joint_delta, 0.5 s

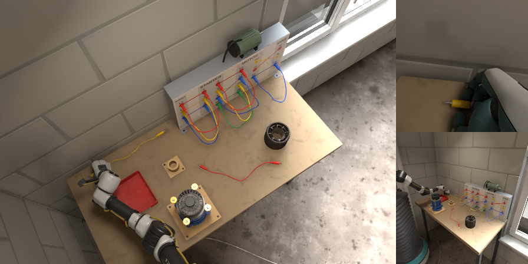R joints 34 24 47 7 -39 57, 612 -503 -4, 38 24 -89, 53 -85 0, 11, tips 18 28 106, 17 66 107, 6 43 74, -10 41 66, -21 39 60. Torso joints 422. Base. Camera -15 -273 1418, 15 -36 -92, -96 -28 -5

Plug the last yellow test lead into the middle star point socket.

R504499489499505498493t499505500i500495500m500500500r500500501l501500500 B500500500
